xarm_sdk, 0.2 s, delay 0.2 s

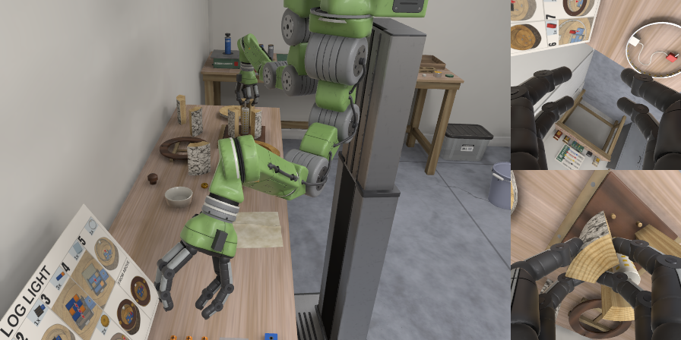R 225 -642 152, 1 0 -100, -54 84 -1, 27, tips 20 -20 145, 18 23 145, -18 5 140, -18 -15 144. L 407 619 253, 36 46 -81, -87 -14 -47, 51, tips 18 33 147, 18 -33 147, -18 -33 147, -18 33 147. Base. Camera 348 1126 779, -9 -87 -48, -100 8 3
right.set_servo_cartesian([224.9, -641.7, 151.9, -179.6, 0.7, -147.2])
right.set_gripper_position(179)
right.move_thumb(19.5, -19.7, 144.6)
right.move_index(18.4, 22.8, 145.1)
right.move_middle(-18.4, 5.2, 140.2)
right.move_ring(-18.4, -14.7, 144.1)
left.set_servo_cartesian([406.8, 618.8, 252.6, -149.7, 20.6, -69.0])
left.set_gripper_position(341)
left.move_thumb(18.4, 33.2, 146.6)
left.move_index(18.4, -33.4, 146.7)
left.move_middle(-18.4, -33.4, 146.7)
left.move_ring(-18.4, 33.4, 146.7)
base.move(0.0, 0.0, 0.0)

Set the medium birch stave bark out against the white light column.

right.set_servo_cartesian([224.7, -642.3, 141.4, -179.5, 0.6, -147.2])
right.set_gripper_position(82)
right.move_thumb(18.3, 5.3, 132.6)
right.move_index(21.4, -18.1, 121.1)
right.move_middle(-15.4, -13.8, 127.2)
right.move_ring(-15.4, 8.3, 133.1)
left.set_servo_cartesian([406.8, 618.9, 252.5, -149.7, 20.6, -69.0])
left.set_gripper_position(344)
left.move_thumb(18.4, 33.1, 146.6)
left.move_index(18.4, -33.4, 146.9)
left.move_middle(-18.4, -33.4, 146.9)
left.move_ring(-18.4, 33.4, 146.9)
